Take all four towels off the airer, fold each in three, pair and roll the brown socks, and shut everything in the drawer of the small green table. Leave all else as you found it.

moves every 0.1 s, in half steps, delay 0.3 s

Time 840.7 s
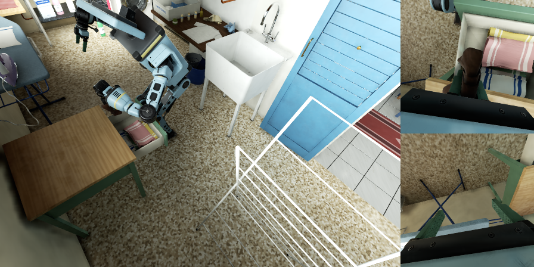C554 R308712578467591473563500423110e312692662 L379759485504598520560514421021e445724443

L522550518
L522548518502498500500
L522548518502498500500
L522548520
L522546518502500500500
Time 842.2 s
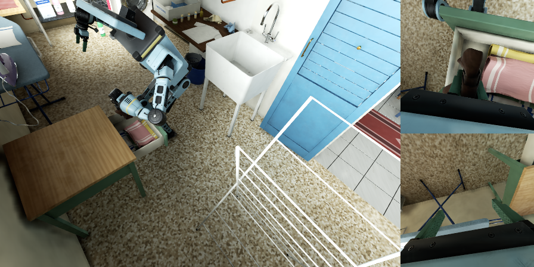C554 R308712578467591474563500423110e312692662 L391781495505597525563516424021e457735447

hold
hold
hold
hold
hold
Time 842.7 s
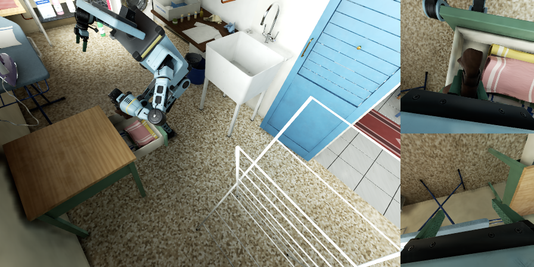C554 R308712578467591474563500423110e312692662 L391781495505597525563516424021e457735447

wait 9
L500504500
L502508500
L502510502
L500510502502500502500
L498512502
L500512500500500502500
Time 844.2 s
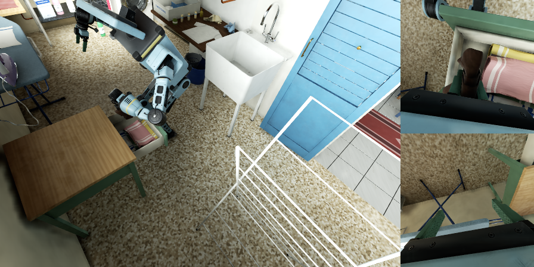C554 R308712578467591474563500423110e312692662 L391782495505597525563516424021e457735447

L500510502500500502500
L502510502502500502500
L502512502
L500512502
L500510502502500502500
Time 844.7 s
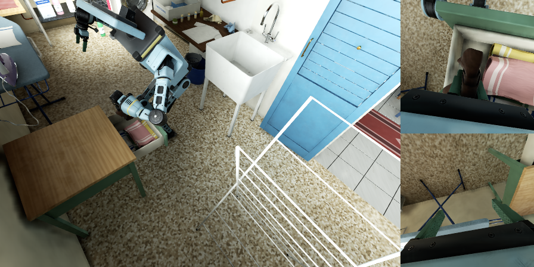C554 R308712578467591474563500423110e312692662 L391785496504597525562518424021e458736447

L500510500
L500512500
L500512502500500502500
L500512502502500502500
L502510502
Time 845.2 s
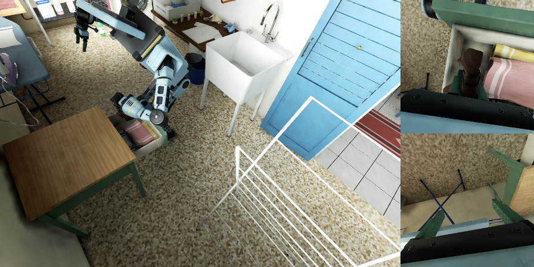C554 R308712578467591474563500423110e312692662 L391788496503596527562520424021e460737448

L500510502502500502500
L500512502
L502512500
L502510500
L502510498
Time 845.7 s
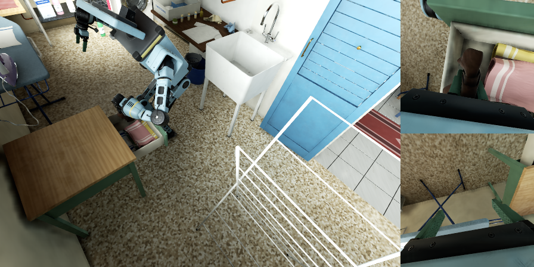C554 R308712578467591474563500423110e312692662 L391791497502596529561522424021e461738449

L504512498
L504512500
L504510500
L502510500e504496498
L502512498
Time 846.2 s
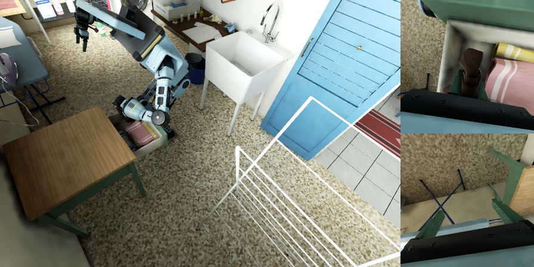C554 R308712578467591474563500423110e312692662 L392794496501596529561522424021e462739449

L502510498
L504510500
L504512500
L504512500
L504510498
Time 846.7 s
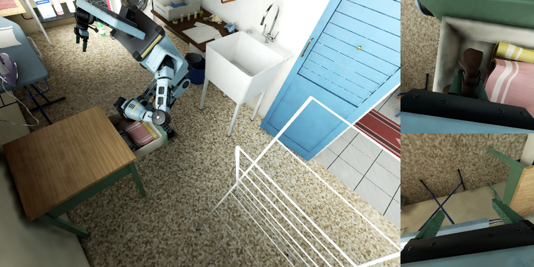C554 R308712578467591474563500423110e312692662 L393797496501596529561522424021e463739449

L502510498
L502512500
L502512502
L504510500
L502510500
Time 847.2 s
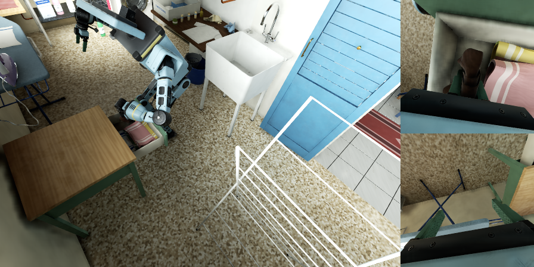C554 R308712578467591474563500423110e312692662 L394800496501596529561522424021e464740450

L502512500
L500512502498500498500
L500512500
L500512500498498498500
L502512502498498498500
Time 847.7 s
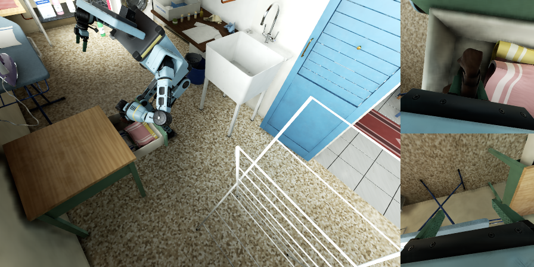C554 R308712578467591474563500423110e312692662 L394803496501596529561522424021e464741451

L502510502498500498500
L500508500
L500504500
hold
hold
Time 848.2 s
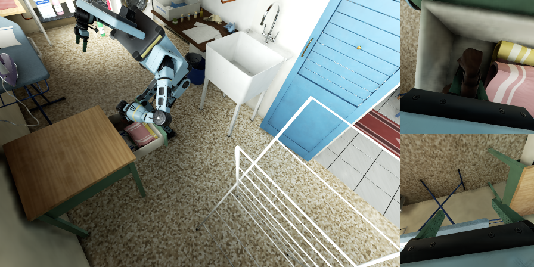C554 R308712578467591474563500423110e312692662 L394806496503596527562519424021e463742452

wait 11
L498498502500500498500
L498498504498500496513
L499500506498500496500
L499500506498500496508
L498500504
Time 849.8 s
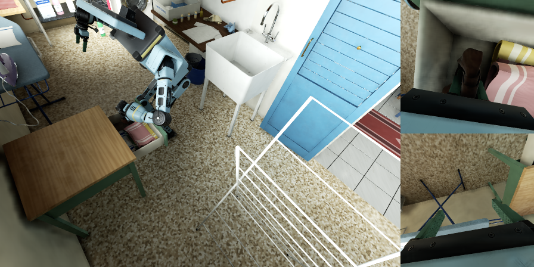C554 R308712578467591474563500423110e312692662 L394807496504596526562518424024e463743452

L502500504500500498505
L504500504
L504500504
L505500506
L507500507
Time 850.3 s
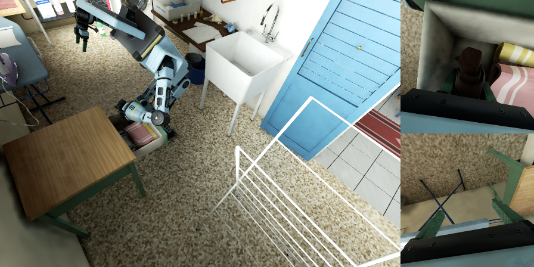C554 R308712578467591474563500423110e312692662 L394807497506597525563515424044e461743452

L509500507
L511500507
L509500507
L509500507
L509500507
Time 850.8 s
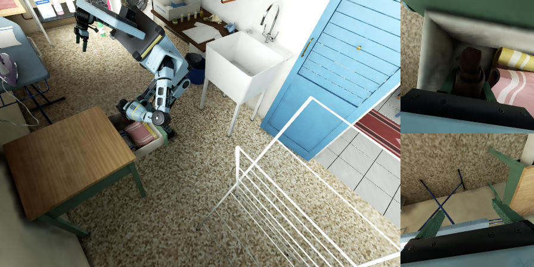C554 R308712578467591474563500423110e312692662 L396807499506597525563515424044e462744452

L509500507
L509500507
L509500507
L509500507
L509500507
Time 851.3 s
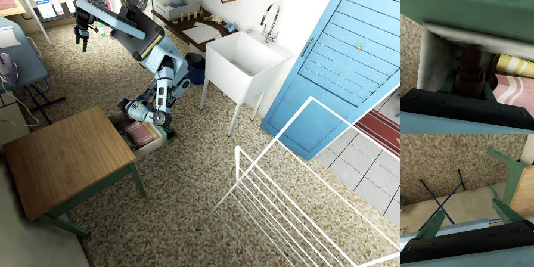C554 R308712578467591474563500423110e312692662 L398807501506597525563516423044e463744453

L509498507
L509498507
L509500507
L509500507
L507500505
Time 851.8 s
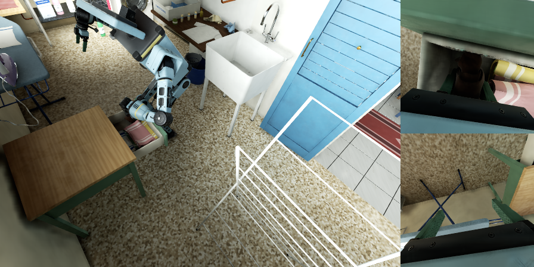C554 R308712578467591474563500423110e312692662 L401806503506597525563515424044e465744453

hold
hold
hold
L500500500500500500505
hold
hold
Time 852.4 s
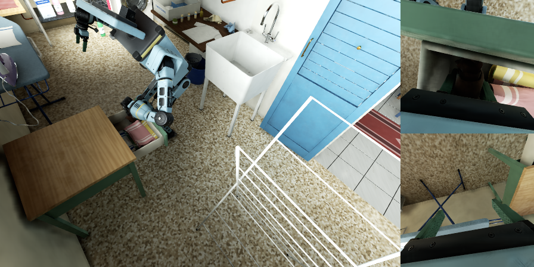C554 R308712578467591474563500423110e312692662 L402807504506597525563515424044e466744453

L500500498
L500500498500500500505
hold
L500500500500500500506
hold
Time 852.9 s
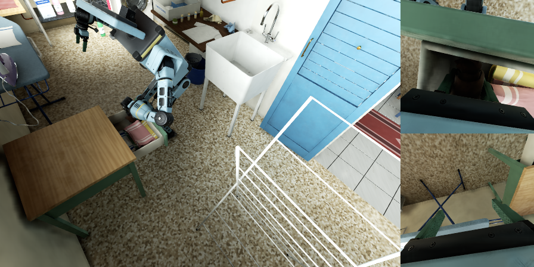C554 R308712578467591474563500423110e312692662 L403807504506597525563516424049e466744453

L500496498
L498488498498500500500
L498480498496500500500
L498476498496500500500e489490491
L498476498496500498500
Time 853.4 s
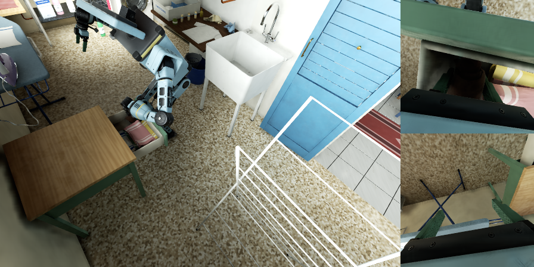C554 R308712578467591474563500423110e312692662 L402806504506597525563515424060e466744453

L498476498496500498500
L498476498496500498500
L498476498
L498476498498500500500
L498476498
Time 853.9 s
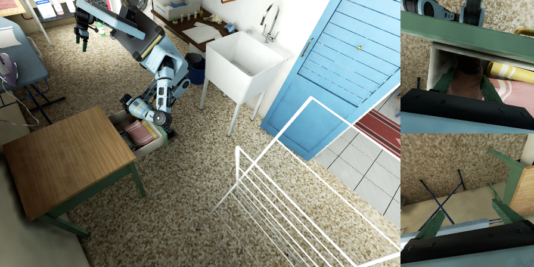C554 R308712578467591474563500423110e311692662 L402800503507598521563512423060e464742451

L498478496498500500503
L498478496
L498478498
L498478496
L498476496500500500503
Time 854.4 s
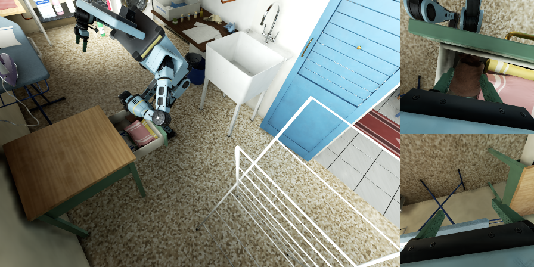C554 R308712578467591474563500423110e311692662 L401794503507598519563510423063e462741450

L498476498
L498478498
L500478496498500500500
L499476494496498502503
L497474494496498502500
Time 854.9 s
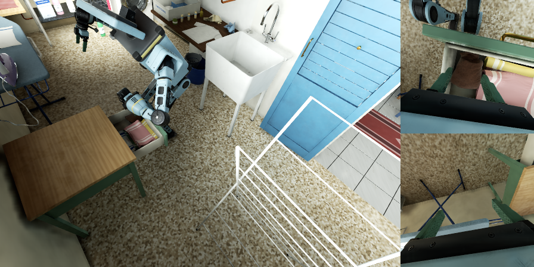C554 R308712578467591474563500423110e311692662 L401788502507598519563510423066e461739449

L497474494496500502500
L498476496496500502500
L500476496496500502503
L499476494496500502500
L497476494496500502500
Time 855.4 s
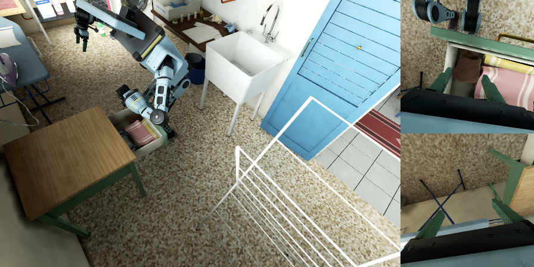C554 R308712578467591474563500423110e311692662 L400781501505599516563509423069e460736447

L497476494496500502500
L498474496496500502503
L500474496496500502500e491484493
L500480496496500502500e493484493
L500490496
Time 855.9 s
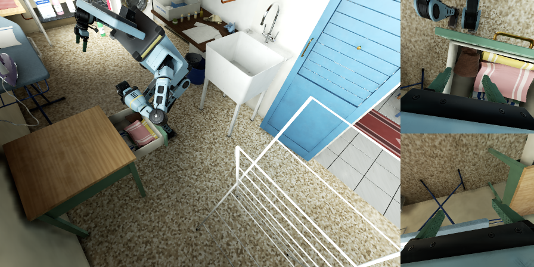C554 R308712578467591474563500423110e311692662 L400774499502599512563508423072e459734446

hold
hold
hold
B497503500
B490509500
B482516500
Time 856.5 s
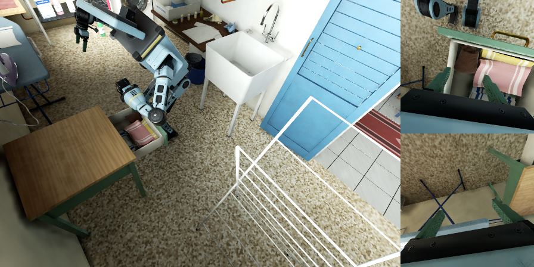C554 R308712578467591474563500423110e312692662 L400770498501600510563507423075e458731445

B474523500
B469528500
B465531500
B463533500
B463533500
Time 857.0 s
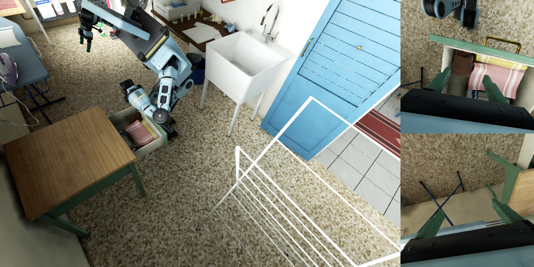C554 R317712578468591473563500423110e321692662 L409770498501600510563507423075e467731444

B465531500
B469527500
B475522500
B483516500
B490509500
